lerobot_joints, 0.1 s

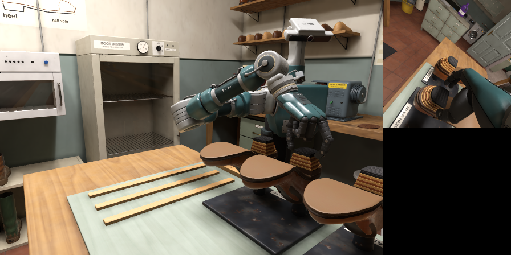R joints 80 54 -52 112 82 -84 19, 517 -133 1022, 1 1 -100, 81 58 1, 58, tips 15 10 125, 24 83 125, 7 84 125, -9 39 61, -21 39 54. Torso joints 581. Base. Camera 1098 -396 1208, -97 -2 -23, -3 100 1
{"j1.pos": 79.9, "j2.pos": 53.6, "j3.pos": -51.9, "j4.pos": 112.3, "j5.pos": 82.4, "j6.pos": -84.4, "j7.pos": 19.4, "grip.pos": 61, "thumb_x.pos": 14.6, "thumb_y.pos": 10.5, "thumb_z.pos": 124.5, "index_x.pos": 23.8, "index_y.pos": 83.5, "index_z.pos": 125.4, "middle_x.pos": 6.8, "middle_y.pos": 84.0, "middle_z.pos": 125.3, "ring_x.pos": -9.4, "ring_y.pos": 39.4, "ring_z.pos": 60.7, "little_x.pos": -21.0, "little_y.pos": 39.2, "little_z.pos": 54.3, "t1.pos": 580.8, "forward.pos": 0.0, "left.pos": 0.0, "turn_left.pos": 0.0}

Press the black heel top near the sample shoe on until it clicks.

{"j1.pos": 79.8, "j2.pos": 53.6, "j3.pos": -51.9, "j4.pos": 112.3, "j5.pos": 82.4, "j6.pos": -84.4, "j7.pos": 19.4, "grip.pos": 72, "thumb_x.pos": 14.7, "thumb_y.pos": 4.5, "thumb_z.pos": 124.4, "index_x.pos": 23.7, "index_y.pos": 88.7, "index_z.pos": 125.3, "middle_x.pos": 6.8, "middle_y.pos": 89.3, "middle_z.pos": 125.2, "ring_x.pos": -9.4, "ring_y.pos": 39.4, "ring_z.pos": 62.7, "little_x.pos": -21.4, "little_y.pos": 39.2, "little_z.pos": 57.2, "t1.pos": 580.8, "forward.pos": -0.1, "left.pos": -0.1, "turn_left.pos": 0.0}
